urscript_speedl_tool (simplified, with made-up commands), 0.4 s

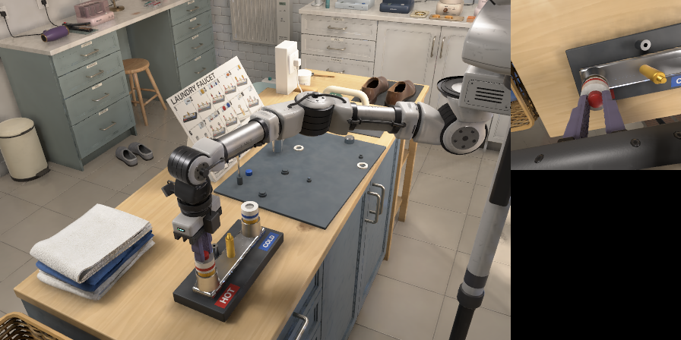R -149 694 765, 1 100 1, 47 -1 88, 19. Base. Camera 838, -3 54 84, 100 5 0

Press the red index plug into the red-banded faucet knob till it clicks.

speedl(in_tool([0.000, -0.001, 0.012, 0.00, 0.00, 0.00]), a=5)
rq_move(254)
set_base([0.000, 0.000, 0.000])
